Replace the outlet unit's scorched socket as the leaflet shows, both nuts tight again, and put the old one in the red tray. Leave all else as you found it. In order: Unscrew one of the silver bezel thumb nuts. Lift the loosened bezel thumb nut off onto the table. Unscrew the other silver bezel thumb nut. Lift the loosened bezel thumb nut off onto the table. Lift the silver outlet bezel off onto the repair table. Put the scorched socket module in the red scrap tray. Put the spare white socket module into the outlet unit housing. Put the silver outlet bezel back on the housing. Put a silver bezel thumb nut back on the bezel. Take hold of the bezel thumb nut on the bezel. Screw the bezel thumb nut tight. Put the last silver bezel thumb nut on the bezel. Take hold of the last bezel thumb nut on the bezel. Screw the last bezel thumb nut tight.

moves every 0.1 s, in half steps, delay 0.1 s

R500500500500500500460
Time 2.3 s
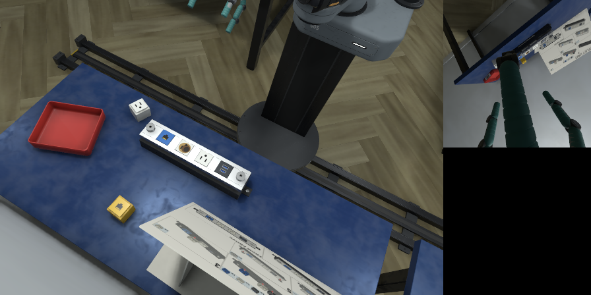C560 R504630426459556428590510457128e547536455

R491504487504502497460
R479512468506504491460
R466522444511506483460
R454530426518510476460e496492409
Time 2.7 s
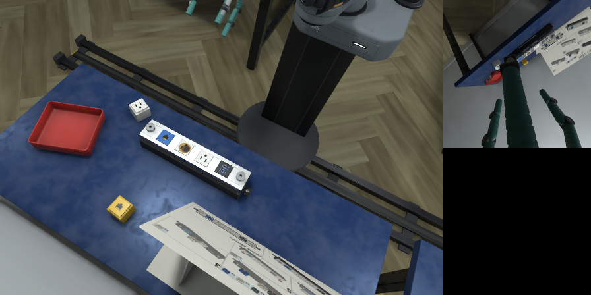C560 R499633420462561431589506455105e545535448

R448532417523516471460
R449532412526518468460
R449530419526520468460
R450526425527522472468
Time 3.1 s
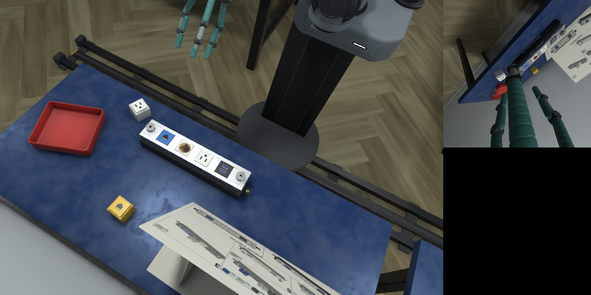C560 R488640401473581447583493445069e542534427

R455524428527522474500
R457524431526522478500
R456524434525522481500
R453524430524522479500
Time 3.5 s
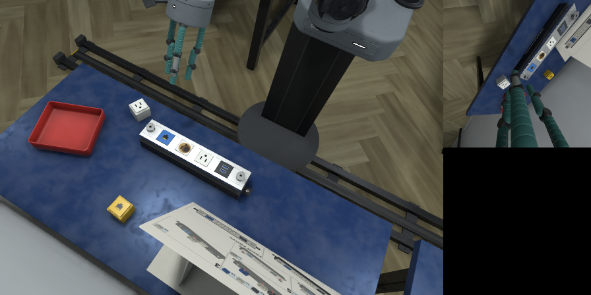C560 R479646386483593469572490432046e534536413

R450526425526522478500
R451530422527524482500
R451532422527522484500
R457534431522520487500
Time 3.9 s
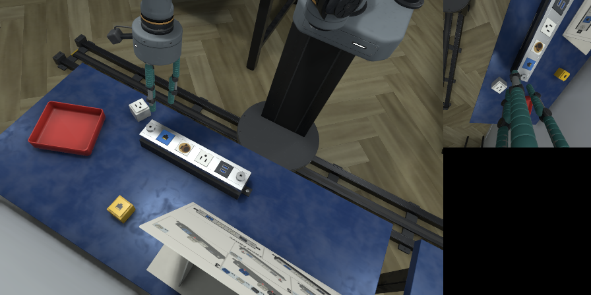C560 R469652370496600491559495419046e519550396

R471540457515514493500
R484536481509508496500
R495518495504504499500
R498504498
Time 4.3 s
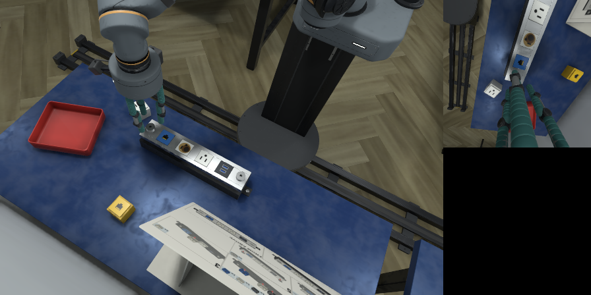C560 R465659364501600501552500415046e512562389

hold
hold
hold
hold
hold
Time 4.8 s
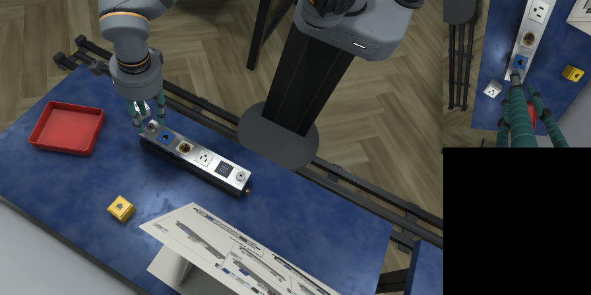C560 R464659364500600500552500415046e512562389

R499522504500500500489
R499540506
R499540504
R500530500498500500475
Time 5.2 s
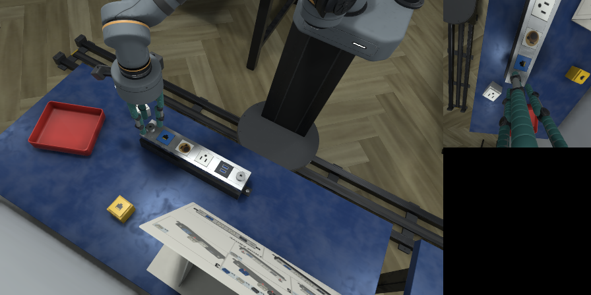C560 R464666365500600500552500415035e511565389

R502518500
R500508500
hold
hold
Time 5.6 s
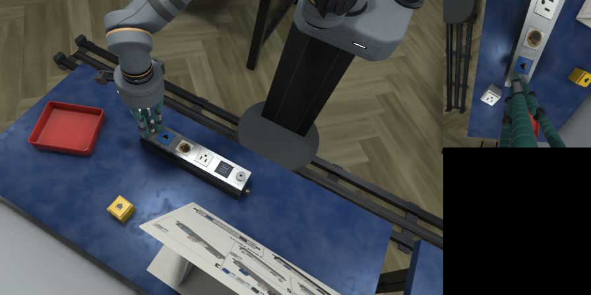C560 R465668365500600500553499415023e511566389

hold
hold
hold
R498500500500450502500
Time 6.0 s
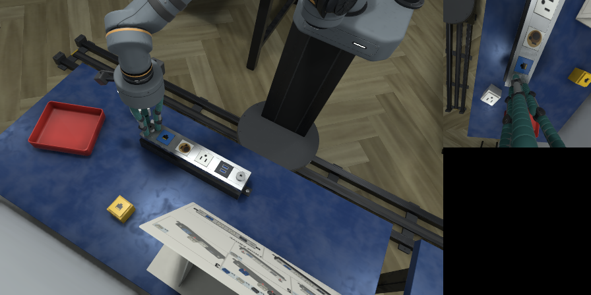C560 R465668365500600500552499415023e511566389

R500500500500400502500
R500500500502384502500
R500500500502384502500
R500500500500382500500
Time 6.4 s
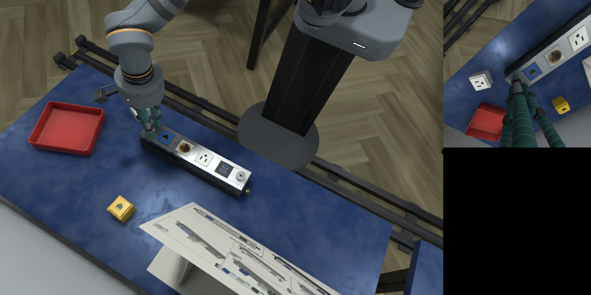C560 R465668365500600500598500479023e510564389

R500500500500382500504
R500500500500382500500
R500500500500382500500
R500500500500382500500
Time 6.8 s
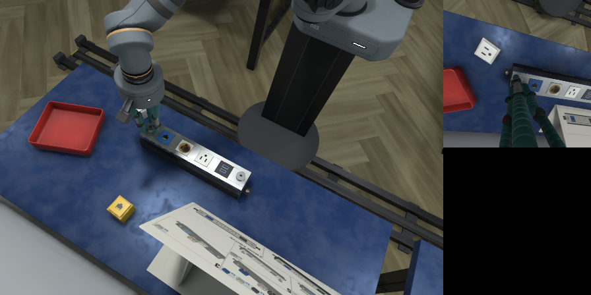C560 R465668365500600500577500564023e508563391

R500500500500382502500
R500500500500382502500
R500500500502382500500
R500500500502382500500
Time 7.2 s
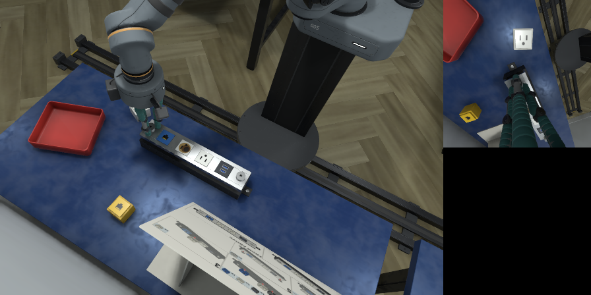C560 R465668365500600500498500600023e507563392

R500500500500382500500
R500500500500382500500
R500500500500382502500
R500500500500382502500
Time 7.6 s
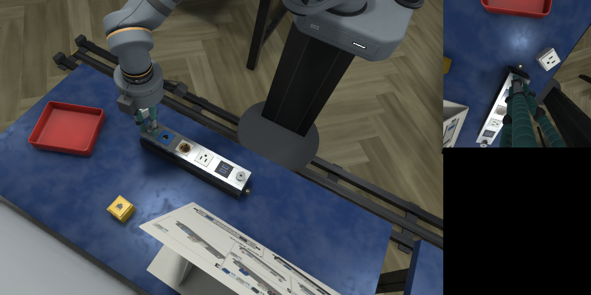C560 R465668365500600500421500561023e506563394

R500500500500382502500
R500500500502382500500
R500500500502382500500
R500500500500382502500
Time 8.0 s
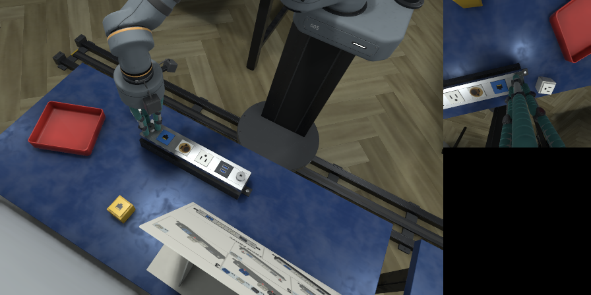C560 R465668365500600500403500476023e505563395

R500500500500384502500
R500500500500384500500
R500500500500382500500
R500500500500382502500
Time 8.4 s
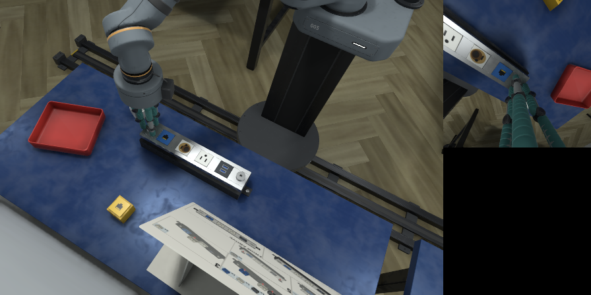C560 R465668365500600500457500410023e504564396

R500500500500390502500
R500500500500430502500
hold
hold
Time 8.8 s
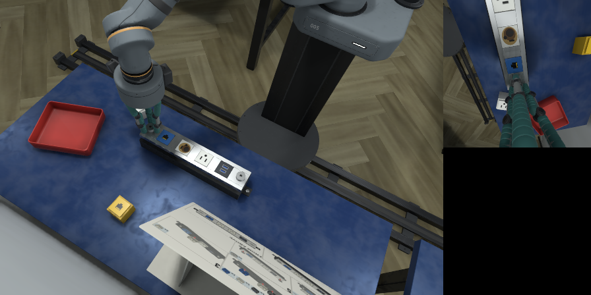C560 R465668365500600500509500400023e504564397

R500500500500500500500
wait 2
R500500500500550500510
R500500500500600498508
R500500500500618498500
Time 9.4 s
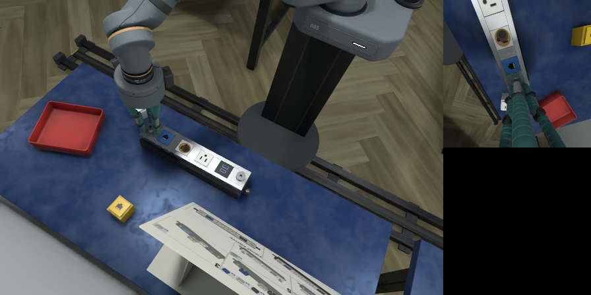C560 R465668365500600500473500404030e504564396

R500500500500618500500
R500500500500618500500
R502500500500618500500
R500500500500618500500
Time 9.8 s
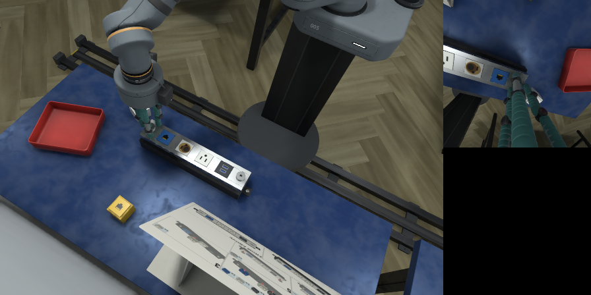C560 R465668365500600500408500461031e505563395

R500500500500618500500
R500500500500618498500
R500500500498618498500
R500500500500616500500
